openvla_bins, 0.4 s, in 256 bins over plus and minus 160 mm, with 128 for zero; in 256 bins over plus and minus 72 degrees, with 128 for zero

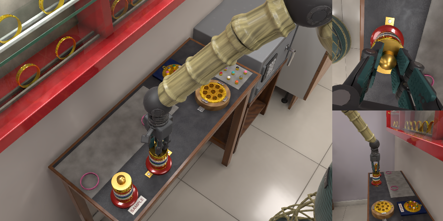R -26 113 1236, -2 60 80, -67 -60 43, 25. Base. Camera 1193, 0 -60 -80

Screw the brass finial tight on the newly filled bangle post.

128 128 128 128 129 129 91 128 128 128
